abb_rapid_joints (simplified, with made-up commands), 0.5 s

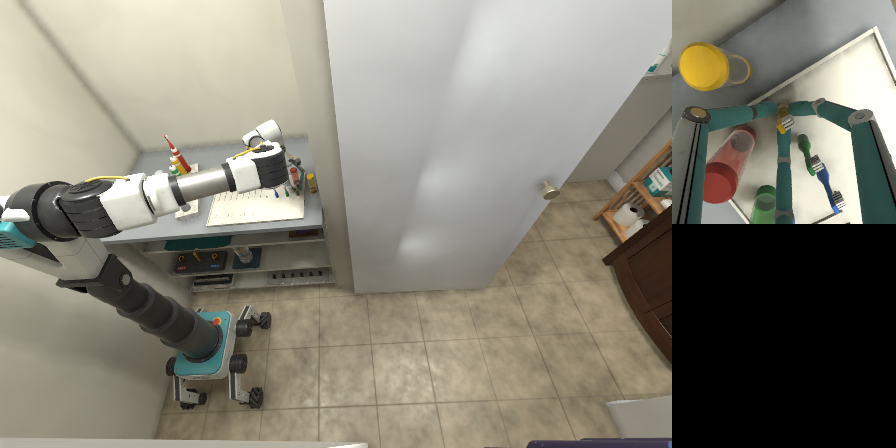R joints 70 69 -95 94 75 -76 -90, 492 -529 40, -9 -15 -99, -50 86 -8, 13, tips 0 -14 199, 10 6 200, -12 7 199. Torso joints 479. Base. Camera -407 -776 998, 59 7 -81, -2 -100 -9
MoveAbsJ [70.1,68.5,-95.0,94.4,74.7,-75.8,-89.9], v10, fine, tool0;
g_MoveTo 12.9;
Set_thumb [0.0,-13.7,199.1];
Set_index [9.9,5.7,199.9];
Set_middle [-11.6,6.7,199.5];
Set_torso [479.0];
Set_base [0.0,0.0,0.0];

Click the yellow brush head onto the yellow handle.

g_MoveTo 0.0;
Set_thumb [0.0,-1.3,195.0];
Set_index [-8.3,-5.1,192.3];
Set_middle [5.6,-3.1,192.7];
Set_base [0.0,0.1,0.0];
